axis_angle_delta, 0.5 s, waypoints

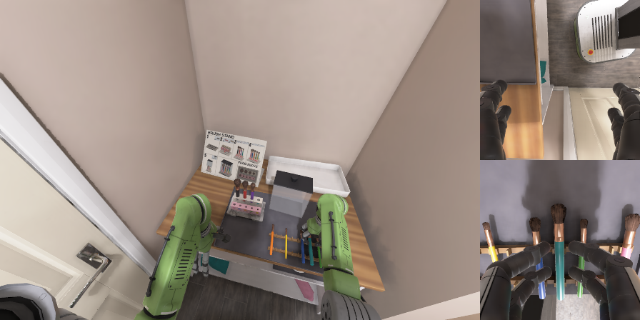R 477 -298 880, 0 0 -100, -17 -99 0, 22, tips 19 -19 147, 18 18 146, -18 18 146, -18 -19 147. L 365 130 987, 3 -5 -100, -98 20 -4, 126, tips 18 74 147, 18 -74 147, -18 -74 147, -18 74 147. Base. Camera 118 5 1606, 78 5 -62, 6 -100 0

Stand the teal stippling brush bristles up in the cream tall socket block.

right position: 0.0 -0.1 -2.7; rotation: 0.70 -0.02 0.71 0.1; gripper: 2.1; thumb: 0.0 0.0 0.0; index: 0.0 0.0 0.0; middle: 0.0 0.0 0.0; ring: 0.0 0.0 -0.1
left position: 0.0 0.0 0.0; rotation: -0.96 0.28 0.04 0.1
base: 0.0 0.0 0.0
